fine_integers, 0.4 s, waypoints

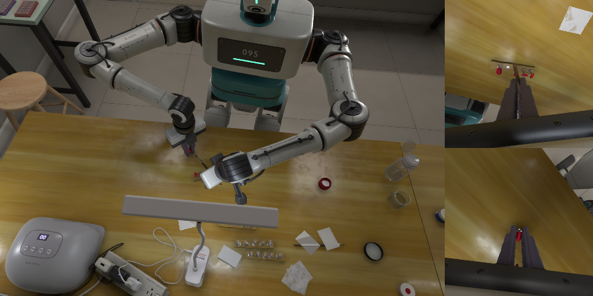R 356 -159 15, -1 0 -100, -72 69 0, 12. L 456 -49 101, -30 -32 -90, 73 -69 0, 7. Base. Camera 801 43 890, -49 -8 -87, -22 98 3
35625,-15889,1498,12334,-28809,-33,1151,45564,-4908,10139,26601,11475,-6189,666,0,0,0

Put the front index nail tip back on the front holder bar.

37078,-13316,5646,5658,-30860,-72,1010,45874,8231,10014,24623,11868,-8116,45,-10,0,-1
